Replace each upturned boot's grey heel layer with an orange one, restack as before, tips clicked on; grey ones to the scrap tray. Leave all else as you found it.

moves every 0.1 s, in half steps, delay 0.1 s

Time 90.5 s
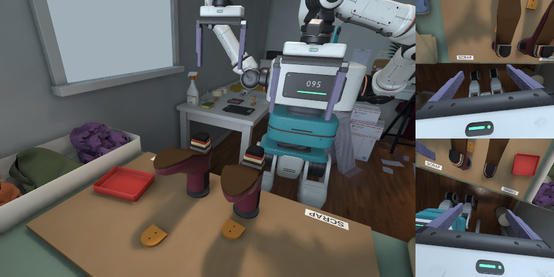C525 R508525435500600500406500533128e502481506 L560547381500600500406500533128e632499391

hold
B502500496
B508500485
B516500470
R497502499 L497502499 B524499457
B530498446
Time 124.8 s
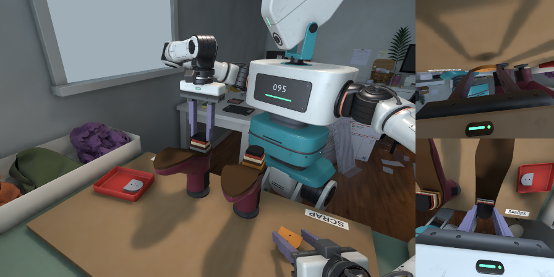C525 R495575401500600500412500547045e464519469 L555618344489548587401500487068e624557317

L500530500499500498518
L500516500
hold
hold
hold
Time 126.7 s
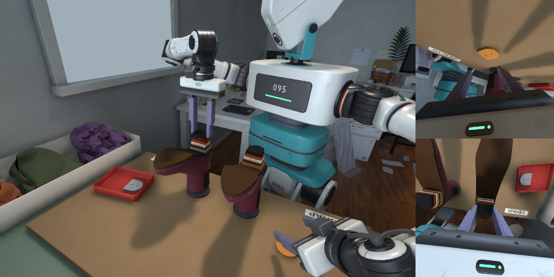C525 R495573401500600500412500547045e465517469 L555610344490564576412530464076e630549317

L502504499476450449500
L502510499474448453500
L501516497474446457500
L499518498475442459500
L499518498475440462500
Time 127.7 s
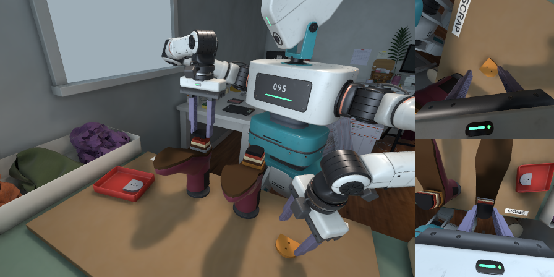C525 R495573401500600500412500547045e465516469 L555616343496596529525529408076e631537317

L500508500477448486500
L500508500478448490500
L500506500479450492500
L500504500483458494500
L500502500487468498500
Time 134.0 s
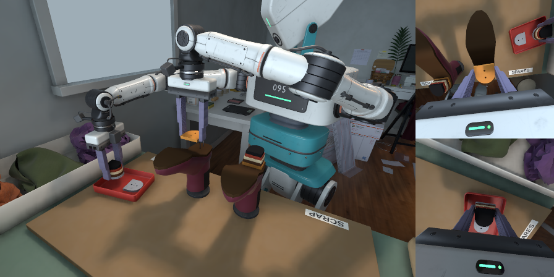C525 R417615404500600500528500596056e462541463 L488570390501600500412501547056e553518355

R500500500
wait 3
R500512500 L507500512
R500524500 L515502526
R498534501 L522502540e504488502
R497536499 L526502547e502488503
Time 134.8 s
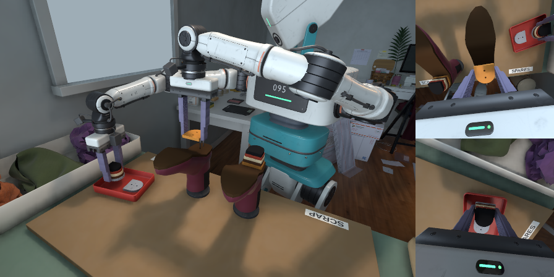C525 R417618404500600500528500596056e462543463 L490570393501600500412501547056e553518355

R500532500 L522510536
R500522500 L512516521
L507512508
hold
R500504500 L500500500
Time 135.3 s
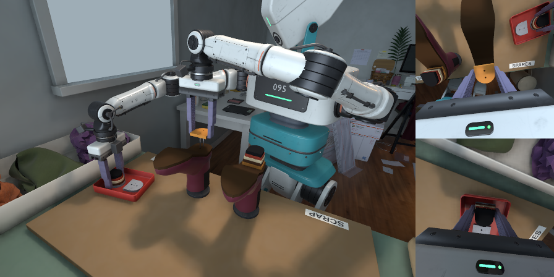C525 R416624404500600500528500596056e462546462 L495573401501600500412501547056e553517355

hold
hold
R500502500 L497504499
R500502500500500500511 L497510499
L499514498
L500514500
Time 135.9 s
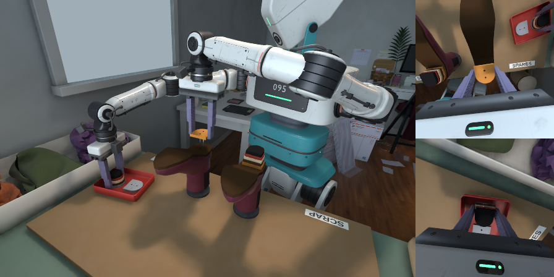C525 R416624404500600500528500596056e462546462 L494574401501600500412501547056e552518355

L500508500
R498498501
L500500500
R500498500
hold
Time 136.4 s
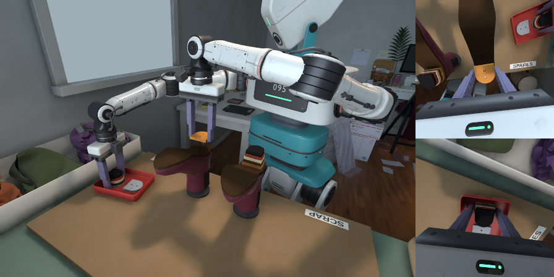C525 R416625404500600500528500596067e462546462 L494576400501600500412501547056e552519355

hold
R500492500 L500512500
R500484500500500500471 L500524500
R500486500 L500534500
L498536501
L498530501
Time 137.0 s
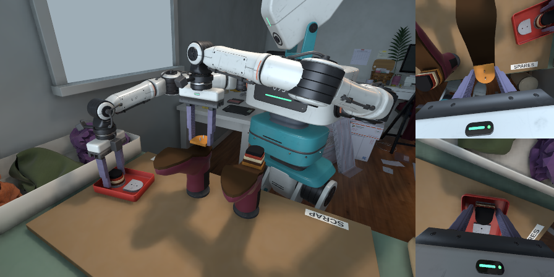C525 R416622404500600500528500596067e462545462 L494580400501600500412501547056e552521354

L500520500500500500513
L500510500
hold
hold
hold
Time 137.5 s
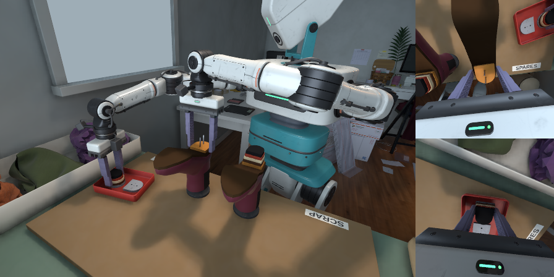C525 R416622404500600500528500596053e462545462 L494585400501600500412501547069e552523353

hold
R498488501 L498482501
R498474501 L498458501
R500456500 L500434500
R502444499 L502422499
R503448501500498500500 L503428498
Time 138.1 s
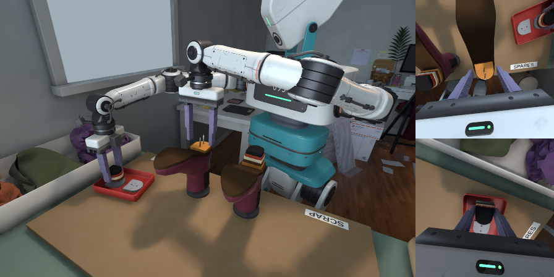C525 R416617404500600500528500596053e462542463 L494576401501600500412501547069e552519355

R508456502500496500500 L511444496500502500503
R517454501502492499500e499470514 L535452481e532464479
R531446500502488499500e498464520 L563454465e555454455
R550434498500480500500 L586464453e569466436
R566428498500472500500 L598476446500500500500
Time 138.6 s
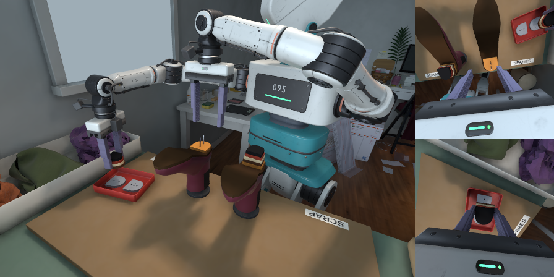C525 R420603404500600500522500598053e462534467 L502560396500600500412501548072e559509351

R583424495502466499500 L603484443e591480429
R596424493501462497500 L604488444e598478439
R605426493501460497500 L604492444e596494442
R607432492501458497500 L597496449e590510448
R609436491501458497500 L576500459e569512463
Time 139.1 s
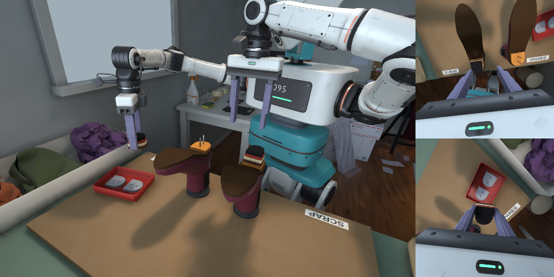C525 R444582403499600500490500599053e462524475 L530556381499600500412499548072e585505333

R611438491501456497500 L552502474
R614440492501454497500 L525502487
R613448490501450497500
R605460493501448497500
R595472495501448497500e513478476
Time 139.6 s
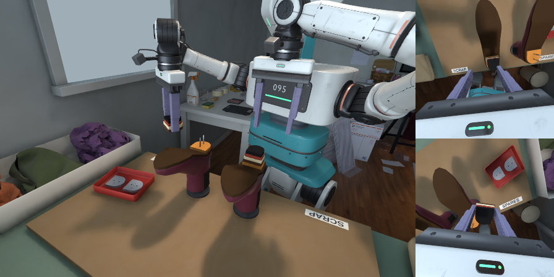C525 R474566401499600500449499586053e465515473 L542556375500600500412500548072e596507327

R578488498499450498500
R558502500499452498500
R536514502501462497500
R520520502502474499500
R510524501500484500500
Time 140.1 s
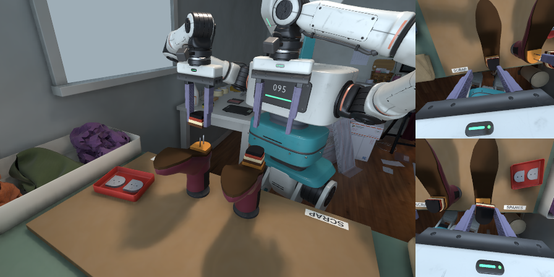C525 R493564400500600500416500555053e466513468 L542556375500600500412501548072e596507327

R504530500500492500500
R500530500
R498526501
R500516500
hold
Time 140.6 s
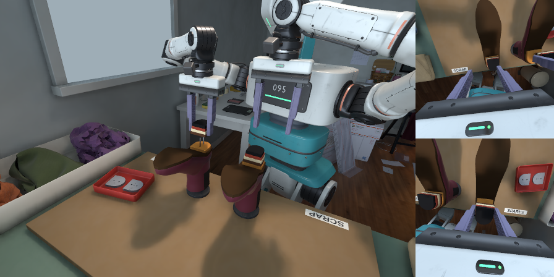C525 R494571401500600501412500548053e465517468 L541556375500600500412500548072e596507327

R500500500
hold
R500500500
R500504500
R500510500
R500512500
R500514500
